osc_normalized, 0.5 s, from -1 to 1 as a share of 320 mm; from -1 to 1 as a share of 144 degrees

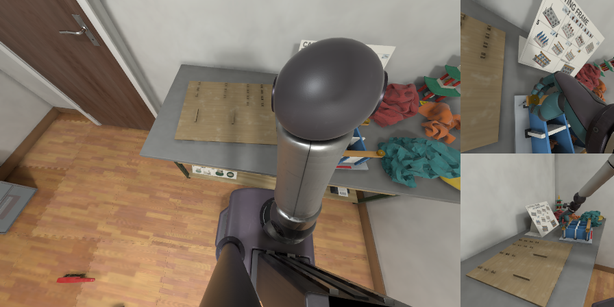R 498 -67 118, 0 0 -100, 91 -42 0, 19, tips 16 29 124, 25 63 125, 6 63 124, -10 42 57, -22 41 51. Base. Camera 3 163 670, 44 6 -90, 14 -99 0

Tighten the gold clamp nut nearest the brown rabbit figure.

[0.004, 0.001, 0.006, 0.000, 0.000, -0.122, 0.92, 0.000, 0.000, 0.000, 0.000, 0.000, 0.000, 0.000, 0.000, 0.000, -0.003, 0.004, -0.003, 0.000, 0.000, 0.000, 0.000, 0.000, 0.000]
